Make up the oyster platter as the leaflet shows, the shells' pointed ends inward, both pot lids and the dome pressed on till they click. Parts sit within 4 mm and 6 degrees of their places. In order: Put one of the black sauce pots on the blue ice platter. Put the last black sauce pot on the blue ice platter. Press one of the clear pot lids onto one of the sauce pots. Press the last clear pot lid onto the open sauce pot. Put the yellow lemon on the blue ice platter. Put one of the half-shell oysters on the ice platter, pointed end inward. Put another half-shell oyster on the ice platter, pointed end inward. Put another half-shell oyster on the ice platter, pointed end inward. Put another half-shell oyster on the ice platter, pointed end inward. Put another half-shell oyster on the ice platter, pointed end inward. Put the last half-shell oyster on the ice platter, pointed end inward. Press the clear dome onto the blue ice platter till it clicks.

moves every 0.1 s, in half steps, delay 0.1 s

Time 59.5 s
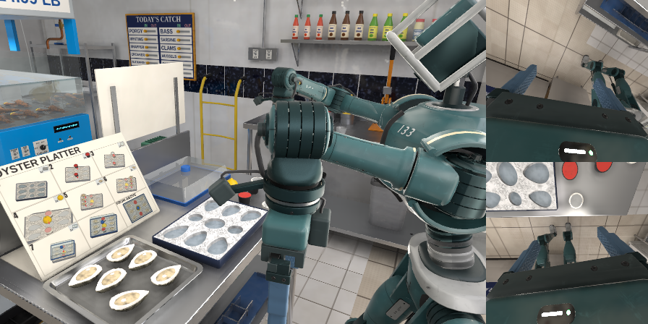C520 R534583514499600500528500596110e589553560 L518579340500600499527501596110e526545413

hold
B505500495
B518500483
B534500468
B547500456
B553500451
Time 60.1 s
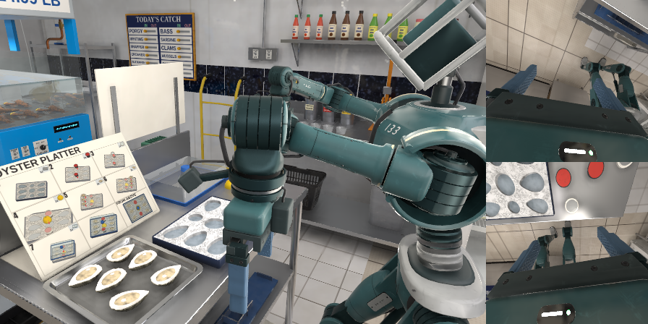C520 R530583523499600501534500594110e588553564 L503579350500600500533500594110e518545419

B551500452
B543500459
B529500472
B513500488
hold
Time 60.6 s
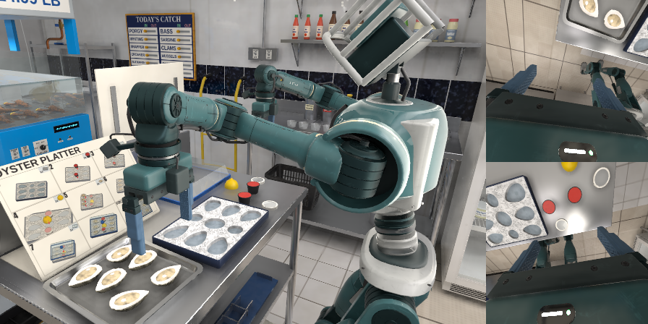C520 R522584543499600500547500588110e586553575 L470579376500600499547501588110e494545444

hold
hold
hold
hold
hold
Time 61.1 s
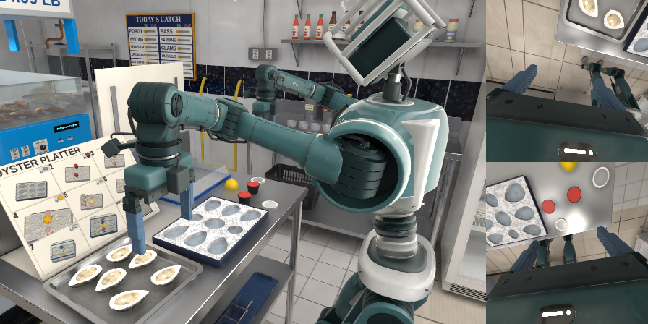C520 R522583542499600500547500588110e586553575 L471579375500600499546501589110e494545444

hold
hold
hold
R500508500e500508500 L500508500e500508500
R500524500e500524500 L500524500e500524500
R500540500e500540500 L500540500e500540500
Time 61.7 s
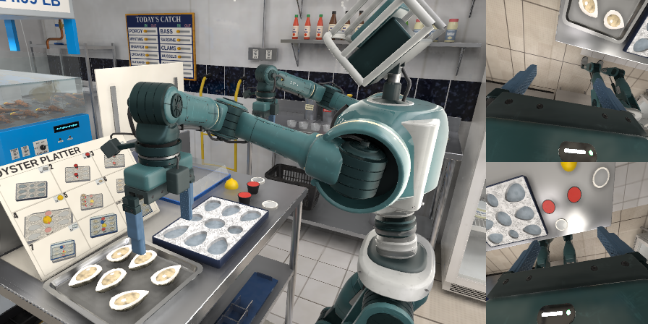C520 R522583542499600500547500588110e586554576 L471579375500600499546501589110e494546444

R500552500e502548500 L500552500e500548500
R500556500e502550502 L500556500e500552502
R500550500e502546500 L500550500e500548502
R500546500e500544500 L500546500e500544500
R500542500e500544500 L500542500e500542500
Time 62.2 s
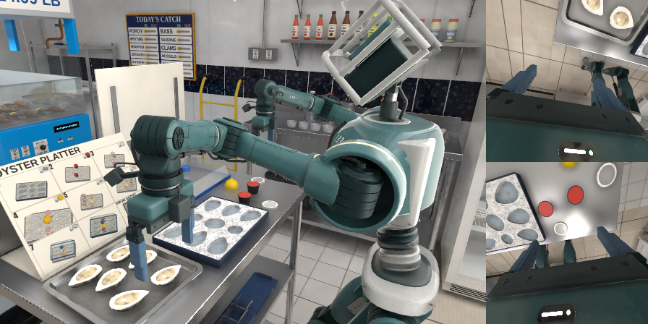C520 R522597542499600501547500588110e586566576 L471593375500600499547501589110e494558444

R500540500e500542500 L500540500e500542500
R500532500e498538498 L500532500e500538498
R500520500e498528498 L500520500e500526498
hold
hold
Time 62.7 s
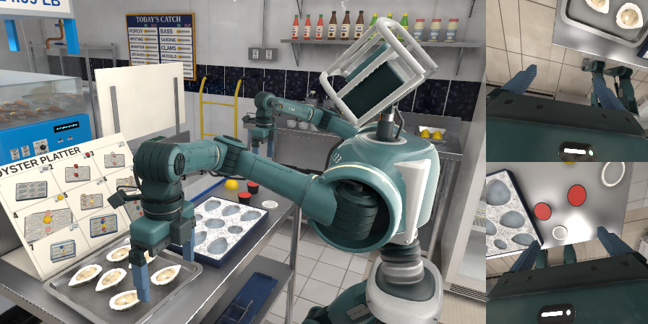C520 R522606542499600500547500588110e586576576 L471602375500600500547500589110e494568444

hold
hold
hold
R496512508500500500460e506496502
R489526521500500500460e512490503
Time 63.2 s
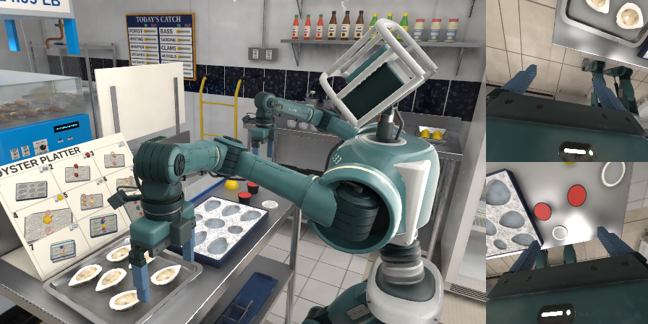C520 R522606542499600500547500588110e586576576 L471602375500600499546501589110e494568444

R480546539500500500460
R473562552500500500465
R471574556498500498500
R473572554
R482558537
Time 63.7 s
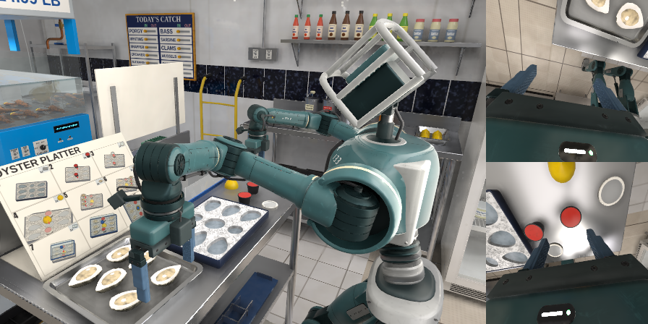C520 R517619553500600500547500588072e587579576 L471602375500600499547501589110e494568444

R491540519
R496520508
L500500500
R500500500
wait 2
R500500500500502500500
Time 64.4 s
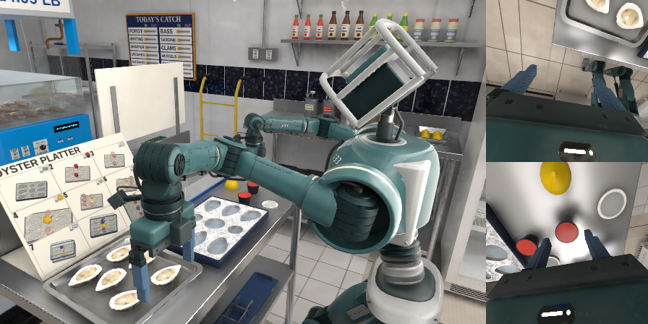C520 R514628558500600500547500588064e587583576 L471602375500600499546501589110e494568444

R500506500
R502516498
R502530498
R502544498
R502546498
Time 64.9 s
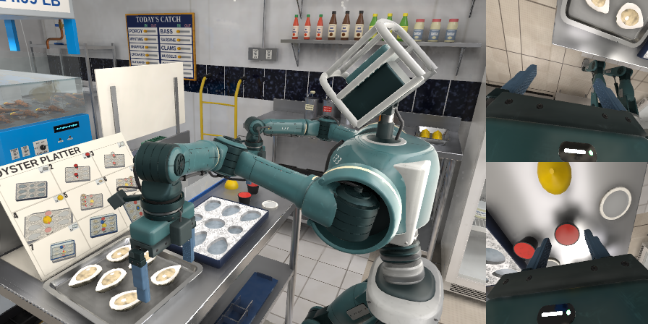C520 R514633558500600500548500588064e587584576 L471602375500600499547501589110e494568444

R502534500
R500518500
hold
hold
hold
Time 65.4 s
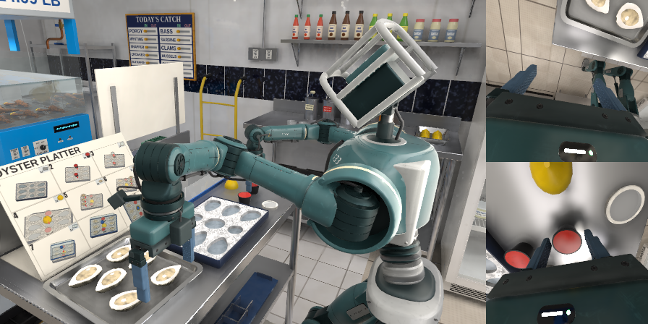C520 R515639558500600500548500588064e588587576 L471602375500600499547501589110e494568444

R500500500500500500481
hold
hold
hold
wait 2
R500490500
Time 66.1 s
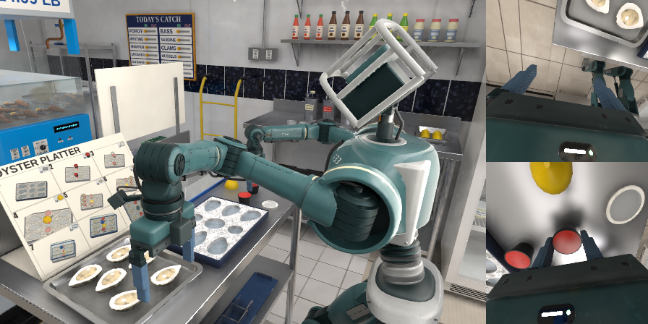C520 R515639558500600500548500588050e588587576 L471602375500600499546501589110e494568444

R500472500
R495448486
R492428462
R484430427
R476452393
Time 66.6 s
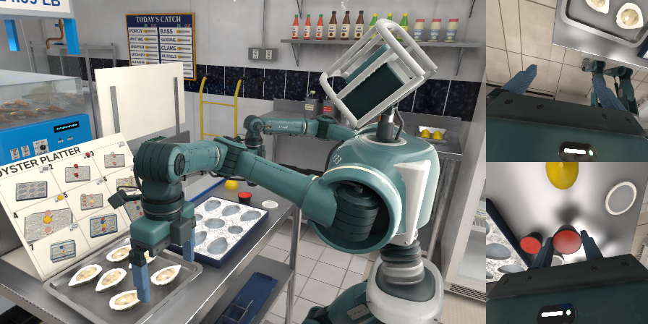C520 R513627552500600500548500588050e585583576 L471602375500600499547501589110e494568444

R472476371e424482464
R472490363e419486457
R472498363
R472502363
R470500366
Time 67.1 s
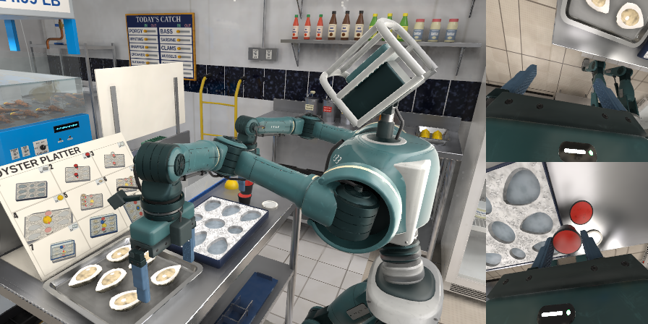C520 R506623518500600500548500588050e566580566 L471602375500600499546501589110e494568444

R470500364500500500500
R472502369
R475506377
R480512405
R486518441
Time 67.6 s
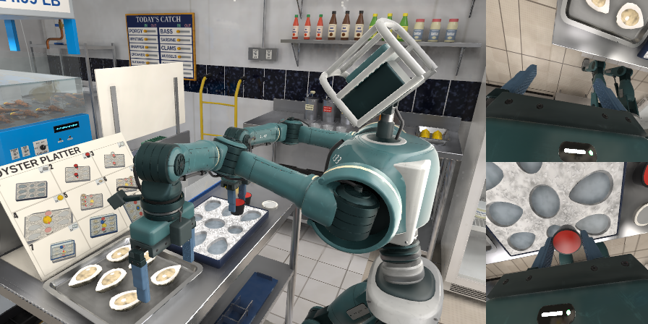C520 R499624483501600500548499588050e546579544 L471602375500600499546501589110e494568444

R494518472
R497510490
R500502498
hold
hold
R502508500
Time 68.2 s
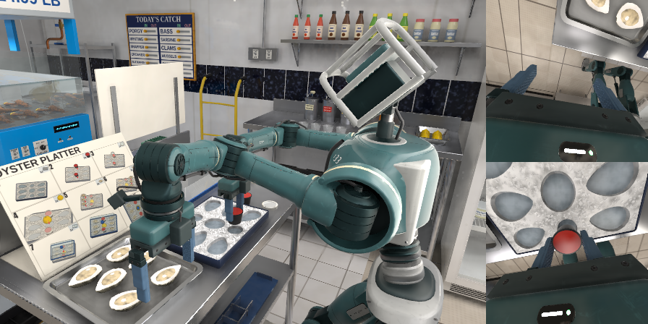C520 R498626478500600500548500588050e542580538 L471602375500600499547501589110e494568444

R502518500
R504530500
R504538500
R502534498
R500522498500500500514
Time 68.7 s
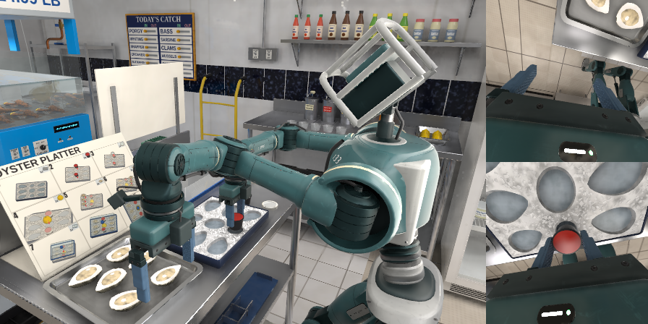C520 R499632477500600500548500588050e542583538 L471602375500600499546501589110e494568444

R500510500
hold
hold
hold
hold
R500482500
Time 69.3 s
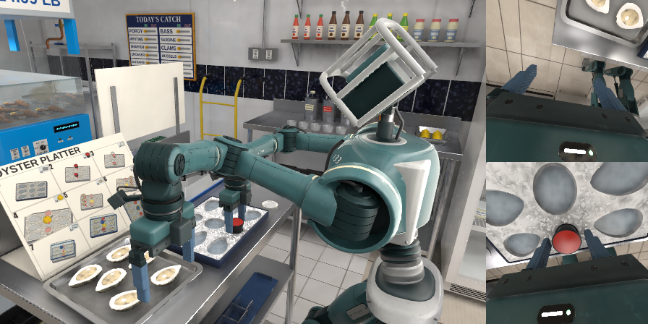C520 R499635477500600500548500588064e542585538 L471602375500600499546501589110e494568444

R500462508500500500505
R508450540500502500500
R516452575500504500500
R522466609500506500500
R525484625500506500500
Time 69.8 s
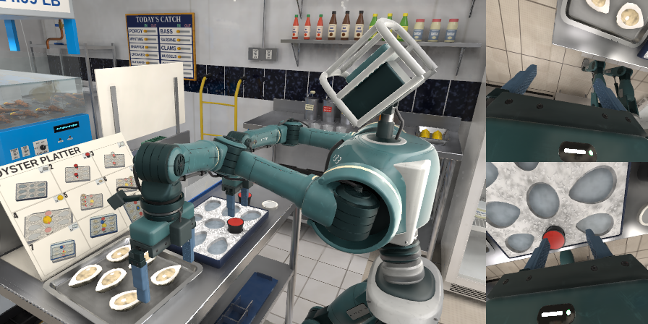C520 R500626485500600500549500587069e546580545 L471602375500600500546501589110e494568444

R528496633500506500500
R528500633
R528500633500506500500
R528502631500506500500
R528502633500506498500
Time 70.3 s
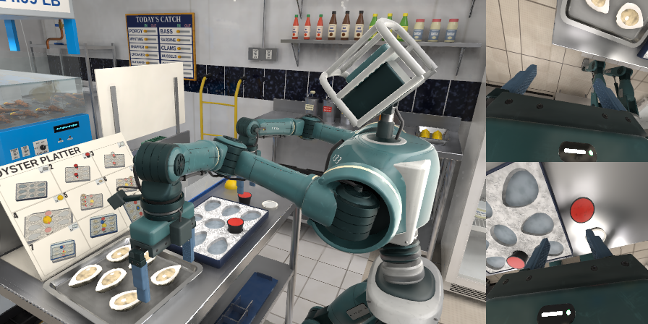C520 R508624524499600499554501584069e567580566 L471602375500600500547500589110e494568444

R528502633502506498500
R526500633502506500500
R526500633502506500500
R528502633500506500500
R528506631500506500500
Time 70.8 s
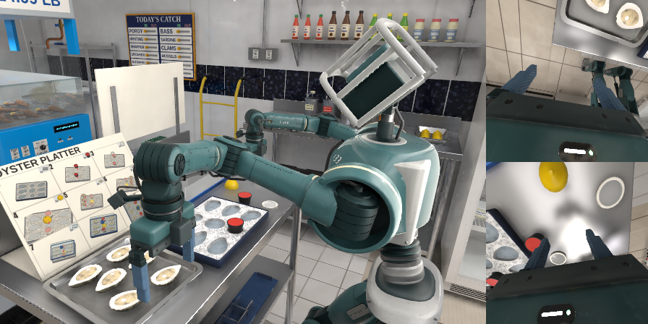C520 R515624559500600500559500581069e586581576 L471602375500600500546501589110e494568444

R525520619502506500500
R520534599502506500500e526504506
R512542561
R505538524
R500526502
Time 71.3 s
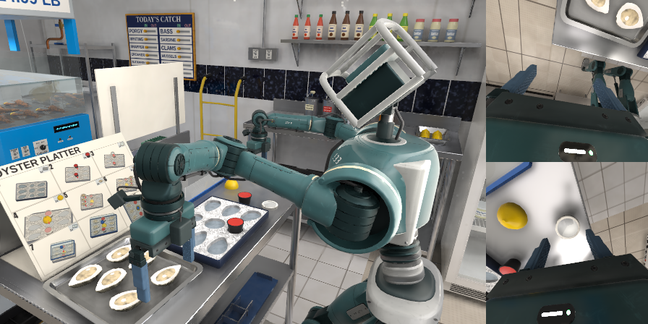C520 R521631584500600499562501578069e595583578 L471602375500600499547501589110e494568444

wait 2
R500500500
hold
L500498500
L500496498498504500500
L502490496496508498500
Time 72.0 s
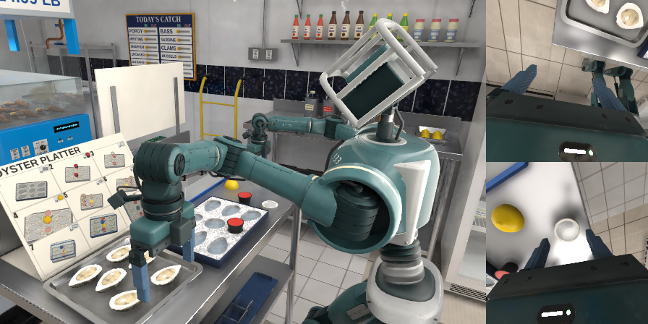C520 R521634584500600500562500578069e595584578 L471602375500600499547501589110e494568444

L502484494494512498500
L502478494492516498500e500504502
L504472492488520497500e500508502
L505466490486524495500e500506502
L505460490486528495500e500502500
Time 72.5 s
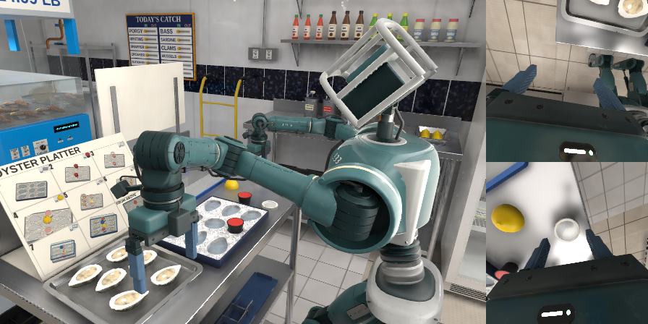C520 R521634584500600500562500578069e595584578 L472597374501600492557505582110e494568444

L507454490484530493500e502502504
L509450489481532491500e502502504
L512442491479536487500e502502504
L514438493477538485500e500506502
L516432497475540483500e502508506
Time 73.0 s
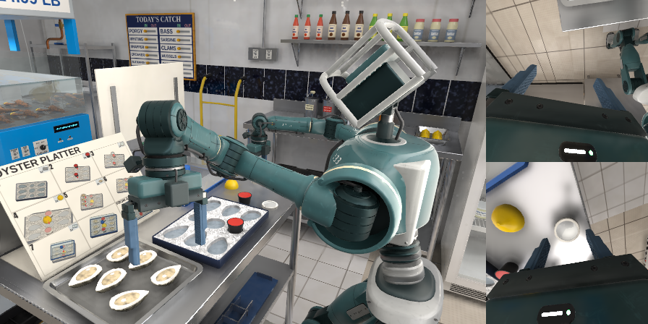C520 R521633584500600500562500578069e595584578 L474584371504597476579512560110e495569445

L520426501475540479500e502508506
L524420505473540476500e504506508
L529414508472540470500e502504504
L537408514470536466500e500508502
L549402517468530462500e498512500
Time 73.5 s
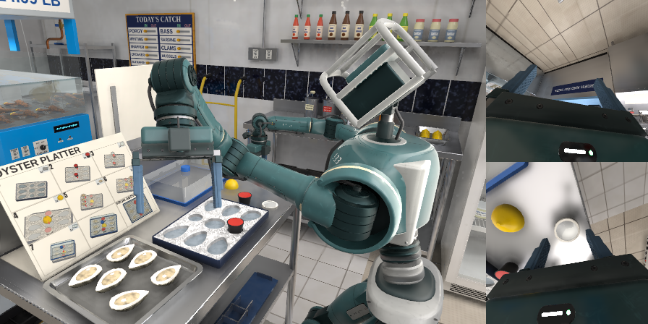C520 R521634584500600500562500578069e595584578 L480563372510586451597503525110e495570447

L565394522463520458500e496510496
L586388527461500456500e489516489
L604390536460478460500e481518475
L619396547456456471500e472522462
L630404566453434483500e465524446
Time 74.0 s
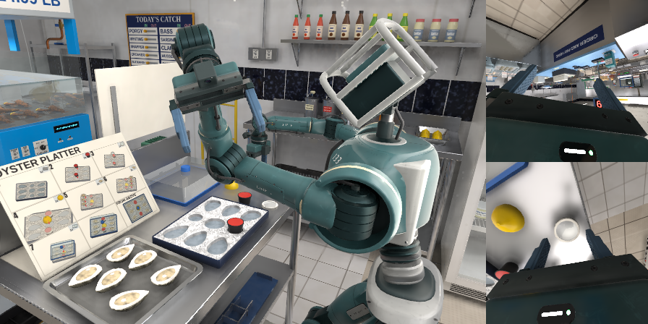C520 R521634584500600500562500578069e595584578 L499535379533558425594473521110e493573444

L629418589448418495500e460520428
L615440607442412507500e461518420
L593462621439416514500e465512414
L569484622441426518500e468500406
L549504613447440519500e475494407
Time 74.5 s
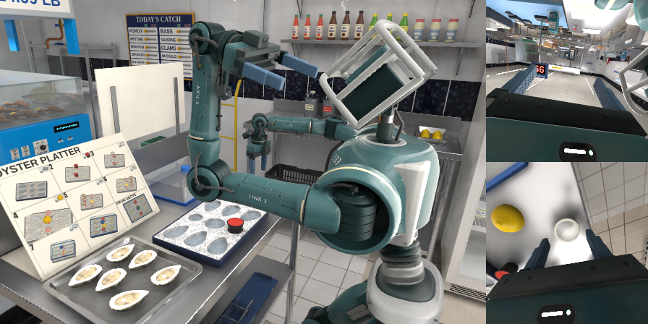C520 R521634584500600500562500578069e595584578 L528517401578527443561492579110e484577427

L536520596457454521500e483482419
L527530579469470520500e492472432
L520536563481484517500e499464442
L515538551491494513500e501462450
L512540541497500510500e503462454
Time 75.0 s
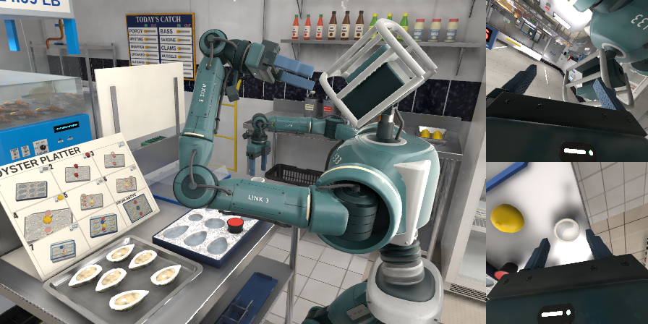C520 R521634584500600500562500578069e595584578 L539522429592526470520534592110e481572408

L508544534500502508500e506462458
L500544526502504504500e508466457
L493540520e510466459
L489540515502502498500e510470461
L485538511502502496500e510474465
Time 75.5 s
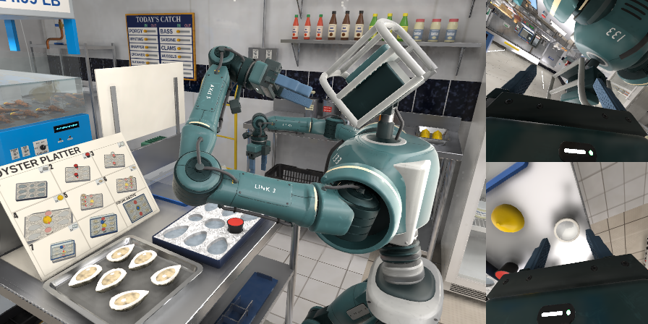C520 R521634584500600500562500578069e595584578 L540533438590530468520536591110e482563397

L482536507504502494500e512474463
L480532503504500492500e514474463
L478528499506500492500e512480465
L478528495505498490500e512484467
L478526493505498490500e512486467
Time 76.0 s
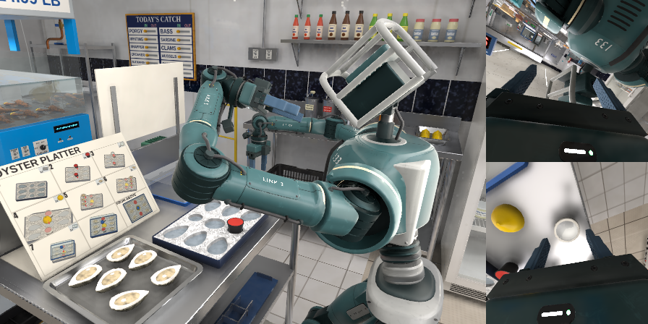C520 R521634584500600500562500578069e595584578 L535542439591525468524532592110e485556387

L479522491505496490500e512488471
L479520491507496490500e510492473
L481518489507496488500e511492475
L481514489505496488500e511490477
L483512489505496490500e511492479
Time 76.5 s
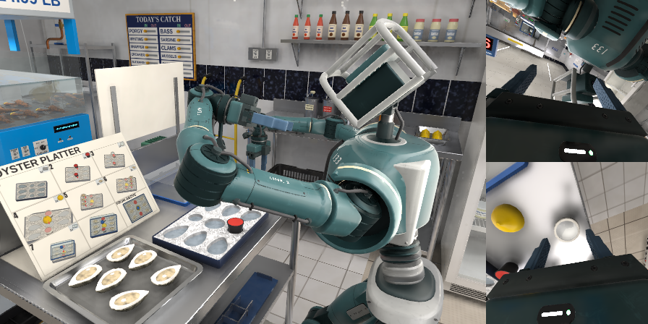C520 R521634584500600500562500578069e595584578 L529548437595517472524524594110e488554379

L485512491506496492500e509494481
L490510493506496494500e507496486
L492508492506496494500e505498488
L492506492504498494500e505498490
L494504494504498496500e504498492
